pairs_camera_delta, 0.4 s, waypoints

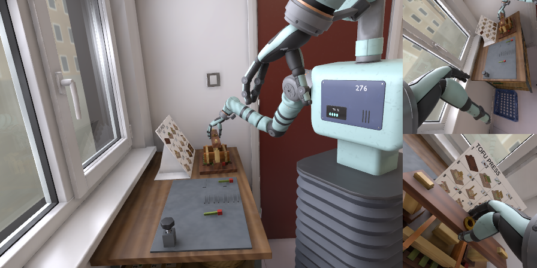R 80 13 1404, 4 96 28, -100 3 4, 39, tips 11 18 106, 20 69 108, 2 70 111. L 127 -60 417, 8 96 26, 71 13 -69, 81, tips 13 10 103, 18 -89 104, 3 -90 105. Base. Camera 557, -8 -96 -27

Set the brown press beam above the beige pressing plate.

R: position x=+2 y=+14 z=+3 rotation rx=+0.1 ry=+0.0 rz=+0.1 grip=-15 thumb thumb_x=+1 thumb_y=+19 thumb_z=-4 index index_x=+0 index_y=-8 index_z=+0 middle middle_x=+0 middle_y=-10 middle_z=-1 | L: position x=+1 y=+0 z=+0 rotation rx=+0.1 ry=+0.0 rz=+0.1 | base forward=+0 left=+0 turn_left=+0.0
